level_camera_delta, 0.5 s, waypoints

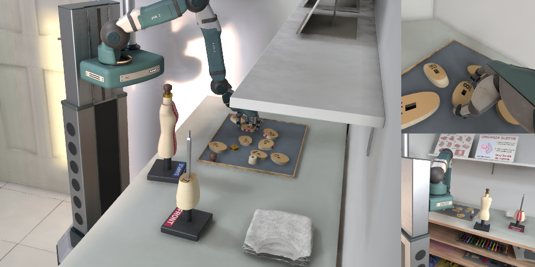R 232 838 1905, 12 95 28, 94 -1 -35, 42, tips 15 7 124, 15 84 125, 6 44 68. Base. Camera 861, 1 42 91, 100 -3 0

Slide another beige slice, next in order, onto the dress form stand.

R499502499546542473485t500503500i500496500m500500501 B500500500
